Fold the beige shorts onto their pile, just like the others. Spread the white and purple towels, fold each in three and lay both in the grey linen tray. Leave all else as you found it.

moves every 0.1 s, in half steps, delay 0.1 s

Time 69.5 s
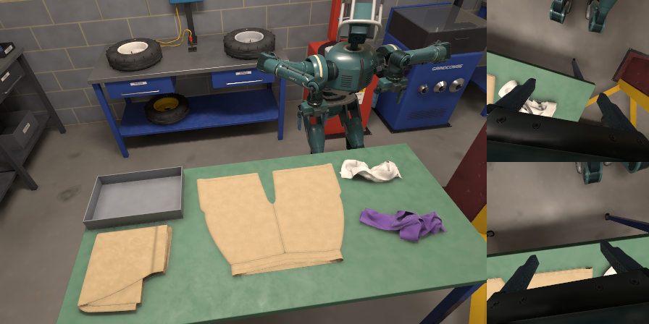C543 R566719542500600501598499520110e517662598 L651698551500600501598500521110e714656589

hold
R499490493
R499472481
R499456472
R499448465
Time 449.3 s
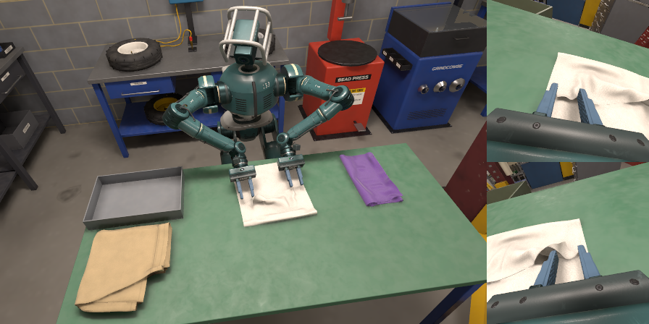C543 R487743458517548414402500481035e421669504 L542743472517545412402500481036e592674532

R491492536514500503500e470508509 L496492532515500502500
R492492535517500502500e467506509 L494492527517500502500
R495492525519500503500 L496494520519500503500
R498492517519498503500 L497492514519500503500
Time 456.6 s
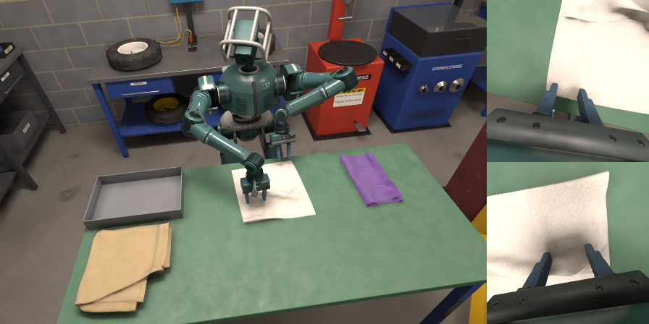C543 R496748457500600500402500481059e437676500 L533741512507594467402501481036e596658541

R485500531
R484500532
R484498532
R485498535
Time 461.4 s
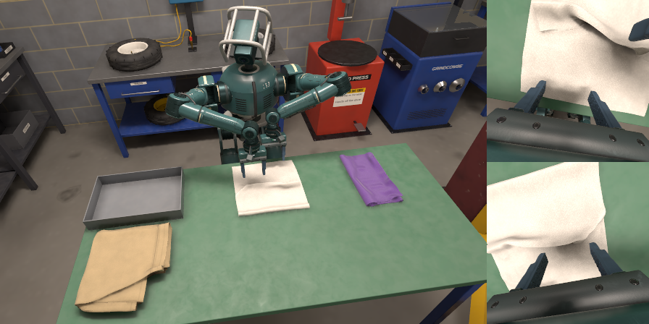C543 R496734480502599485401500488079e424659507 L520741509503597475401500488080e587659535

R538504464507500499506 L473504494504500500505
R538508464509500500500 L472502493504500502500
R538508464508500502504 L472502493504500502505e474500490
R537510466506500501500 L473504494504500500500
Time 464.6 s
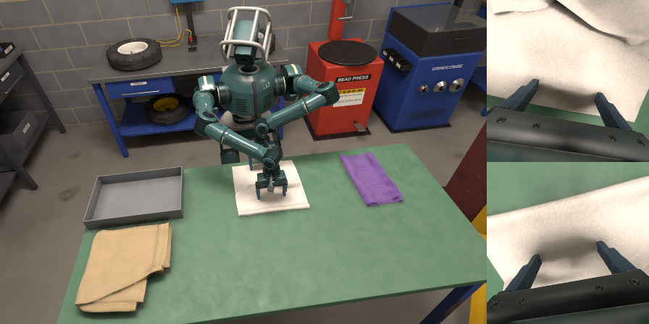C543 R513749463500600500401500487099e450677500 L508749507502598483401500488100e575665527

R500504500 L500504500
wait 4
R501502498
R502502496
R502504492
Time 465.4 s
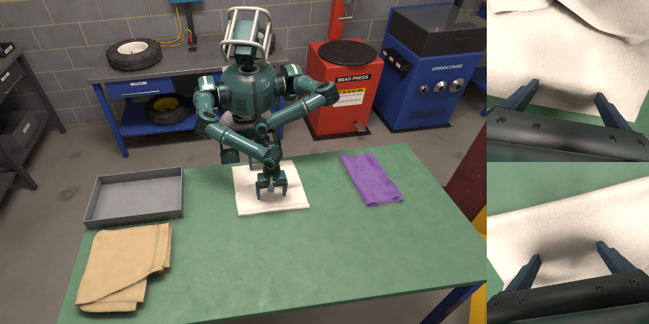C543 R513749463500600500401499488099e450677501 L508749507502598483401500488100e575665527

R502504488
R502502485
R502502483
R502504480
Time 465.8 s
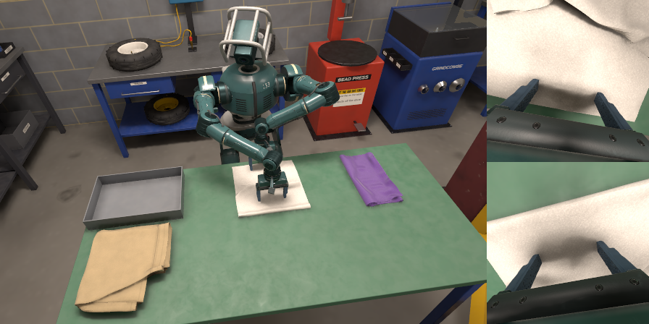C543 R513749461499600500401499488099e452678501 L508749507502598483401500488100e575665527

R502504480 L500502500
R503504479
R503504479
R503504481
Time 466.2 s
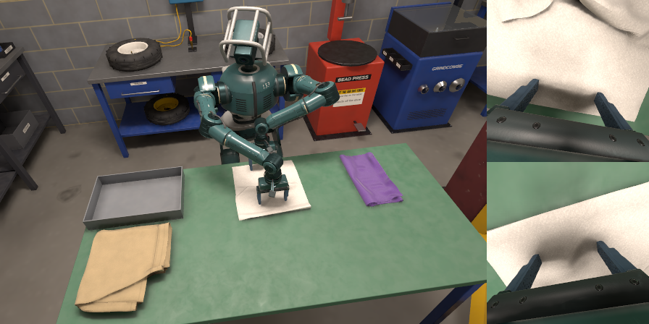C543 R514749457499600500401499488099e455680501 L508749506502598483401500488100e575665527

R502504480
R502504480
R502504483 L500504500
R502504485
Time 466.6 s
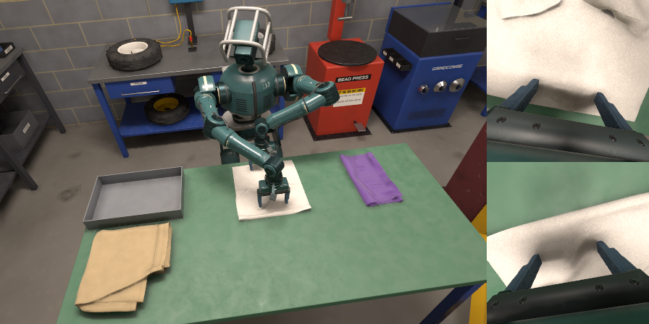C543 R514749453500600500401500488099e458682501 L508749506502598482401500488100e575665527

R502504488 L500502500
hold
hold
R499502497
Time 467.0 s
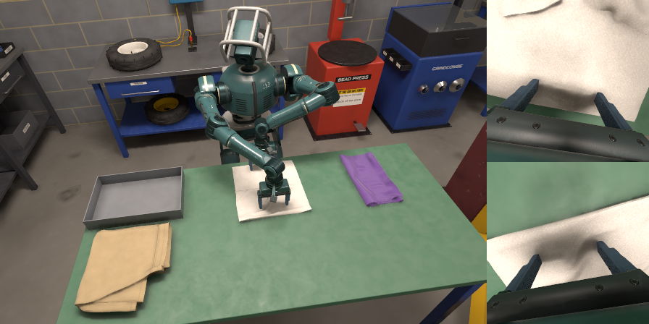C543 R515749451499600500401500488099e460683502 L508749506502598483401500488100e575665527

hold
L500504500
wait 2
R501504498500500500500
L500502500
hold
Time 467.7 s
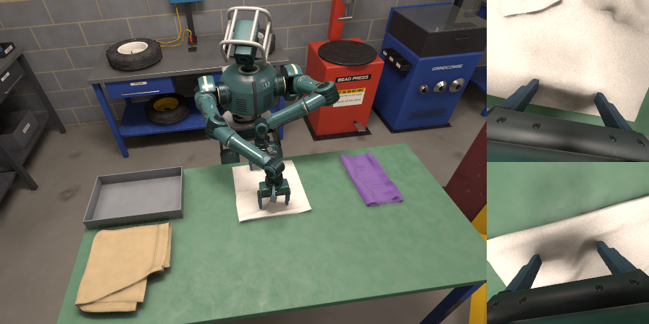C543 R515749451499600500401499488099e461683502 L508749506502598483401500488100e575666527

hold
R500502496
R501502494501500498500
R502504492501502498500
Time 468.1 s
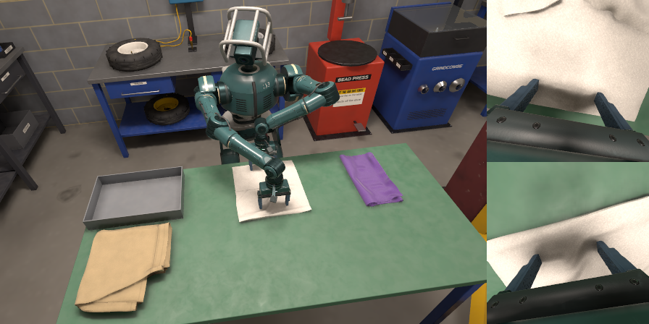C543 R515749451499600500401499488099e461684502 L508749506502598483401500488100e575666527

R501504489
R502504485500502500500
R502504483500504500500 L500504500
R502504483
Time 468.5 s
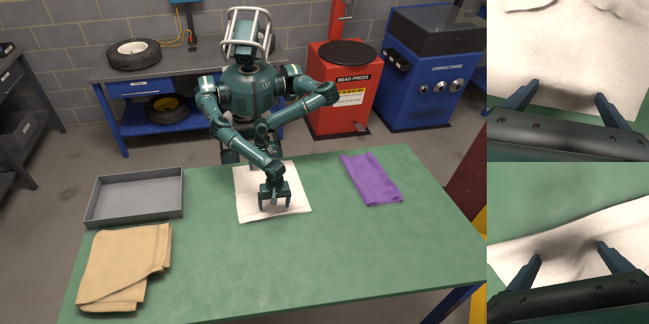C543 R515749449499600500401499490099e464685503 L508749507502598483401500488100e575666527

R501504482499502497500
R501504482499504497500 L500502500
R502506483500504500500
R501506487
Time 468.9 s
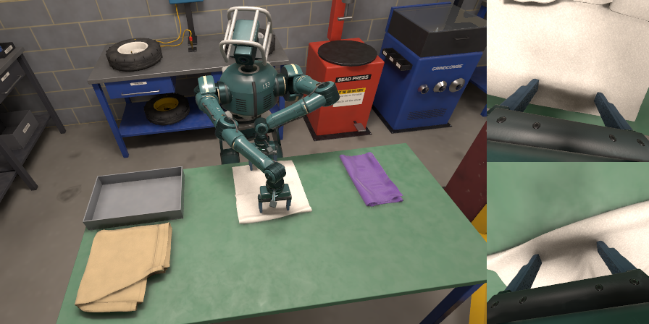C543 R515749445500600500400500493099e470688505 L508749507502598483401500488100e575666527

R501504494
hold
hold
R501490498498498499500 L500494500
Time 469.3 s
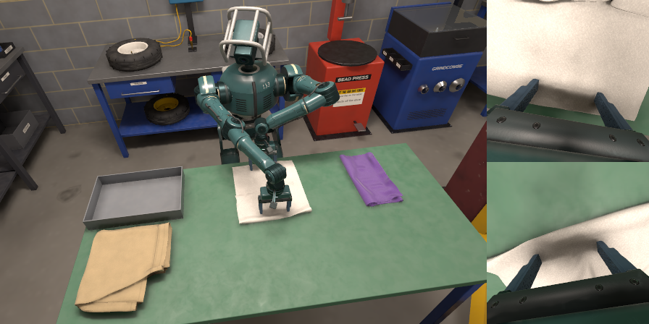C543 R515749444499600500400499493099e477691508 L508749507502598483401500488100e575666527

R500476500496496498500 L500484500
R497466505495494497500 L500476500
R496466511495492497497 L502476501500500500497
R496474516495494497500 L504482500
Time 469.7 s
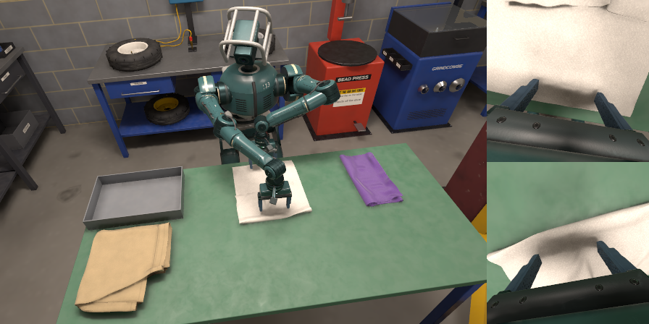C543 R515744445500600497401500490099e468685504 L508746507502598483401500488100e575664528

R492482518495498497495 L506490501497500501493
R487486523496498500500 L508492502
R481486526496500500494 L510492503496500498495
R475486532494500499500 L512494502496500498500
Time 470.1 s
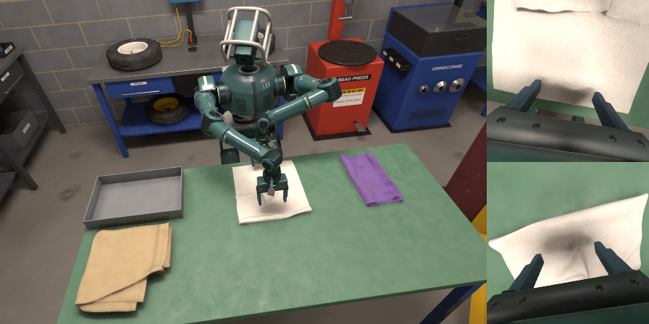C543 R513740448501600494401500488091e457678502 L509744507502598481401499488092e577662529

R471486536494500499494 L516494504496500500495
R468488542494500499500 L518494505496500500500
R466490545494500499494 L519494506496500500495
R461490547494500499500 L522496505
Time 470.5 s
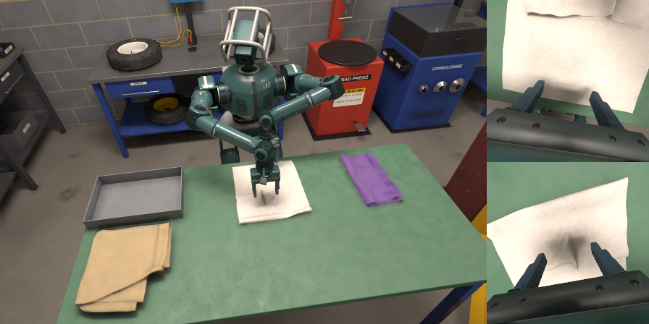C543 R506737458502599488401501488075e443670501 L513742508502598478401500488078e580661531

R461492549494500499493 L524496506496500498494
R460494551494500499500e446468516 L524496506496500500500
R460494551496500500494 L524496506496500500494
R465496551496498500500 L524498506496500500500
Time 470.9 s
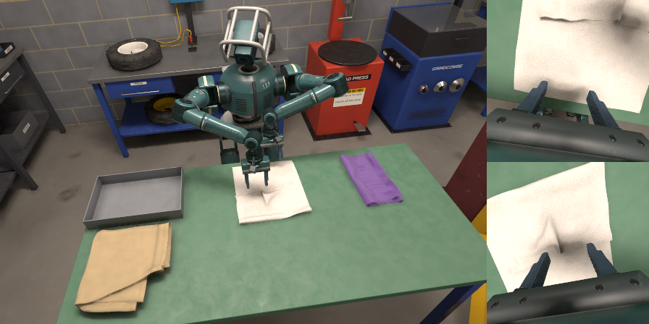C543 R497736468503598483401501488062e429664504 L518741509502597475401499488066e585659533

R470500550493500501496 L522500505496498498495
R473500549493500501500 L520500504496498498500
R476502548494500499495 L519500506496500500495
R477504547496500500500 L520502504
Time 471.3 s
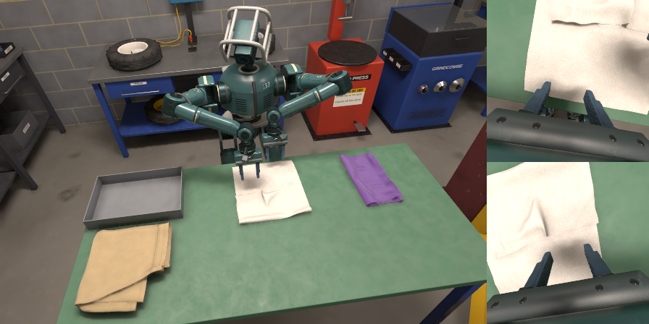C543 R490736480503597477401501488052e420659508 L523741511503596472401500487055e589659536

R477506547496500500496 L520502504498500499495e514494512
R479510546496500500500 L520502504496500498500
R479512546494500499497 L518504505496500500496
R481512542494500499500e487490511 L518504505
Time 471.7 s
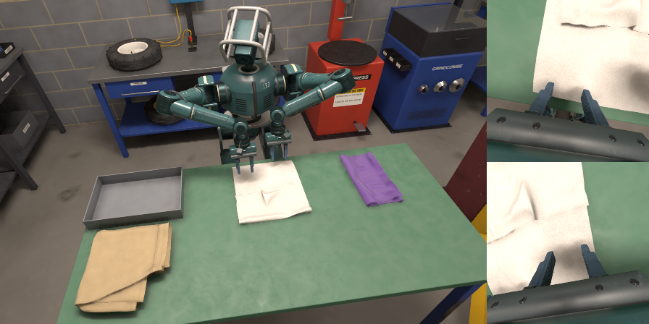C543 R486737490504596473401501488044e414658511 L527741512504595469401500488046e592658539

R484514541496500500497 L518504505498500499496
R485514540496500500500 L516504504496500498500
R484514537496500500497 L514506503498500499497
R488514534 L514504503498500499500
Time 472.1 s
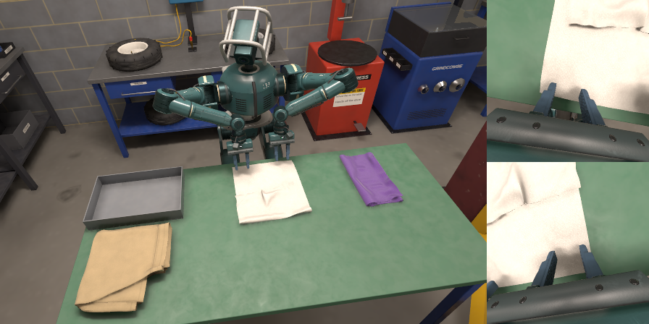C543 R482740499505595469401501488038e411656513 L531742513504595468401500488039e596659541

R489514533497500501500 L514504503498500499497
R491514529496500500500 L512504502497500501500
R493512526 L510504503
R496506516
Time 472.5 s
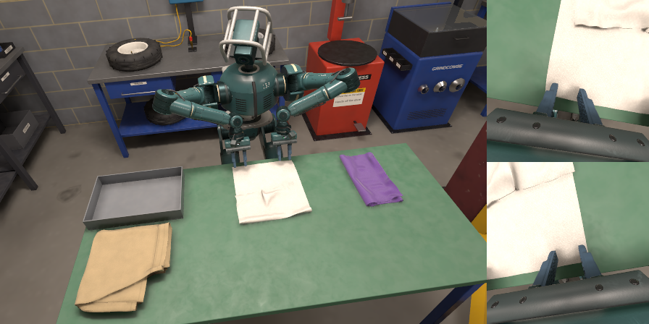C543 R480743505505594466401501488038e411657512 L534743513504594466401499488036e598659542

R498502504500500500497
hold
R500500500
hold
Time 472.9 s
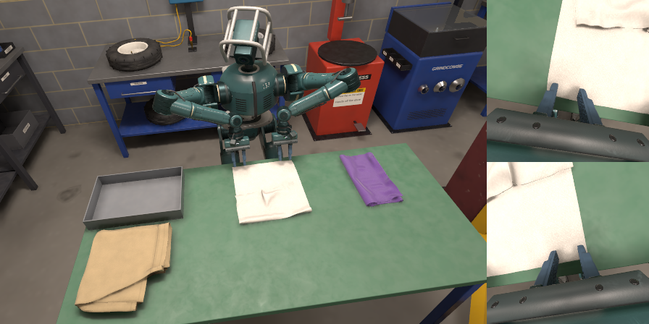C543 R479744507505594466401501488035e411658512 L534743514504594466401499488036e599660543

hold
R499506502 L502508501
R500512504 L503514504
R499514506e511500497 L503516504
R499514506501500503500 L503514504498500499500
R499514506 L503514504
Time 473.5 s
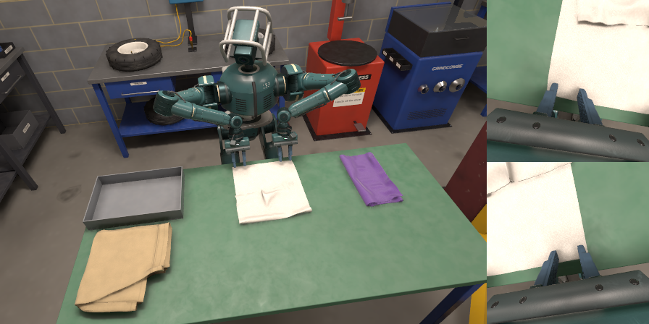C543 R479746507505594466401501488035e412658511 L534746514504594466401500488036e599661542

R499514506 L503514504
hold
L502502501
R500500500 L500500500
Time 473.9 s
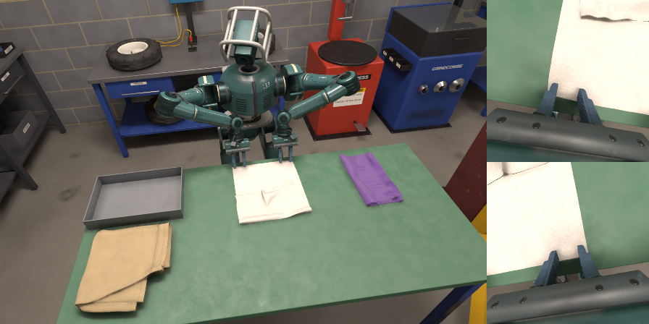C543 R479748509504594466401500488035e414659510 L535748515504594466401500488036e599663541

hold
hold
hold
L501500498
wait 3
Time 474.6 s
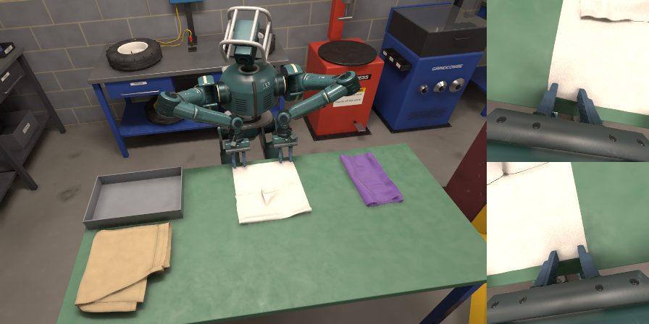C543 R479748509504594466401500488035e414659510 L535748515504594466401500488036e599663541

R500502500
R498504499 L501504498
R499504497 L499506497
R501504498 L499506497
R501506498
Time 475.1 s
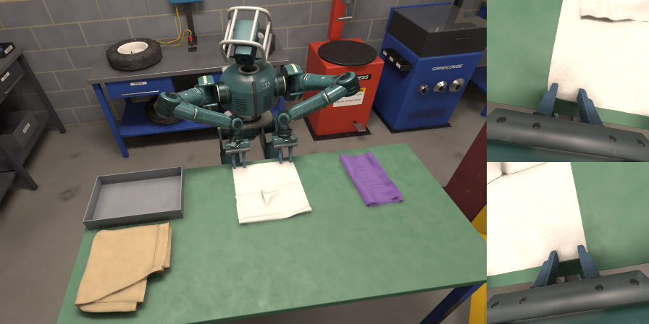C543 R479749508504594466401500488035e414659510 L535749514504594466401500488036e599663541

R501506498 L501504498
R501506498 L501506498
hold
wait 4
R501504498501500498497 L500506500501500498496
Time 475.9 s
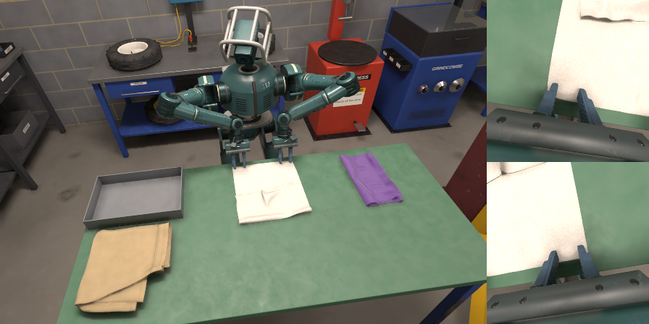C543 R479749508503594466401499488035e414660510 L535749514504594465401500488036e599664541

R503504499 L498506499
R505506498500500500492 L498506499502500501495
L496506498
R504504500501500498496 L496506498500498500496
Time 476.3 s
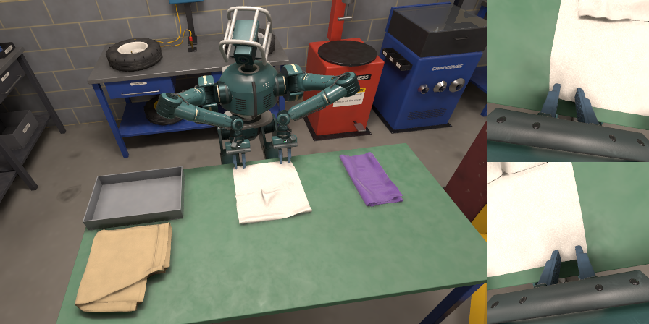C543 R479749508503594466401499488027e415660510 L534749514504594465401500488028e599664541

R504504500 L496506500
R504506500500500500496 L496506500503500499496
R504506500 L496506500
R504506500501500498496 L496506500500502500496
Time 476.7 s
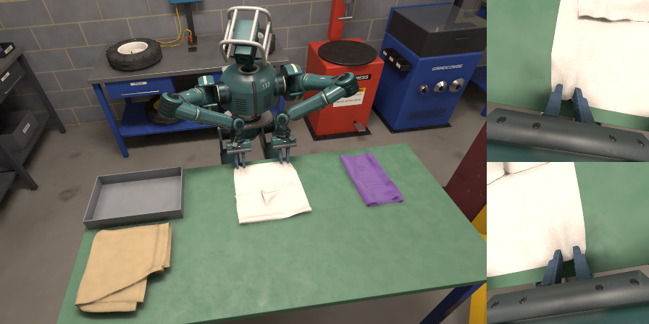C543 R480749508503594466401499488020e416660509 L534749514505594466401500487020e598664540

R504506500 L496506500
R504506502500500500495 L496506500502500501495
R505506503 L496506500
R504506500503500499497 L496506500500500500497
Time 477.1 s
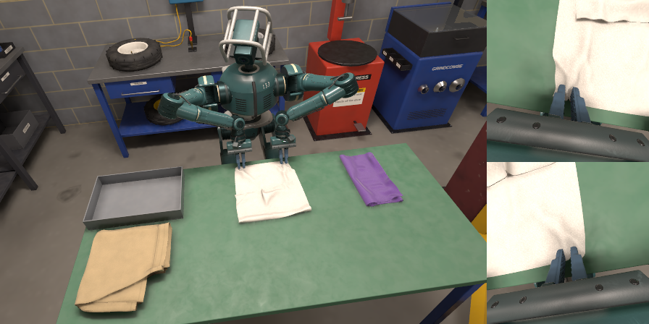C543 R481749508504594465401499488011e417660509 L533749514504594466401500488012e597664539

R504506500 L496506500
R504506500500500500497 L496506500503500499497
R504506500 L495506502
R503506499 L496506500
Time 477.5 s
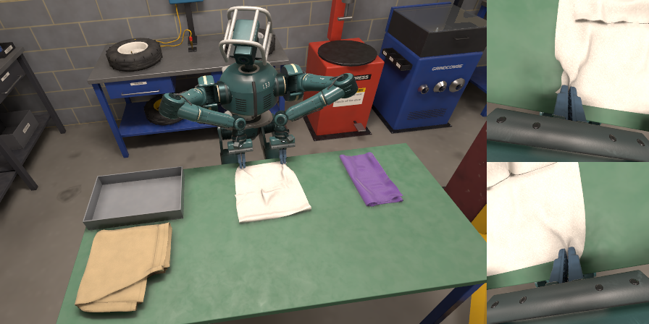C543 R482749508504594466401500488004e418660508 L532749513505594466401500487003e596664538

R503506499 L496508500
R503506499 L496506500
hold
hold
